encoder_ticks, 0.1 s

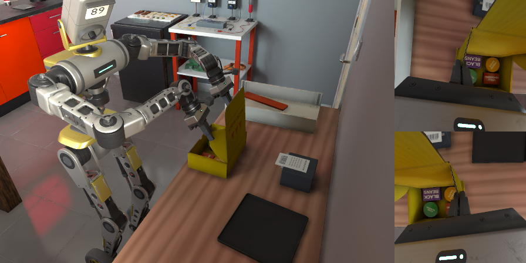R joints 79 10 -82 90 49 -85 68, 529 38 182, 53 8 -85, 17 -99 1, 2. L joints 64 60 -63 112 57 -75 45, 518 266 181, 54 -3 -84, -8 -100 -1, 2. Torso joints 453. Base. Camera 924 -795 841, -39 72 -57, 89 46 -2
2945,2164,1119,3069,2604,1086,2824,2,2771,2734,1329,3321,2691,1200,2559,2,453,0,0,2048

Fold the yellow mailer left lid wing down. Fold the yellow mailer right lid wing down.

2930,2133,1093,3092,2520,1041,2958,0,2760,2733,1297,3380,2586,1185,2720,0,451,0,0,2048
